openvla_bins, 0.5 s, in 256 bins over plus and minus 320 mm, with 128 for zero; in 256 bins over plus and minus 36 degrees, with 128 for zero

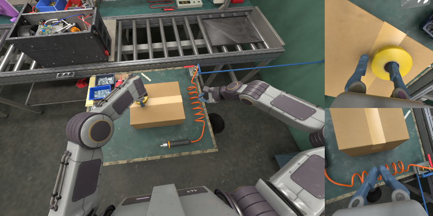R 211 -57 594, -51 7 86, -10 -99 3, 0. L -125 -43 640, 0 36 93, -31 -89 35, 46. Base. Camera 1443, 0 -36 -93

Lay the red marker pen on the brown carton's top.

128 128 128 128 128 128 0 112 139 110 127 127 124 149 128 128 128
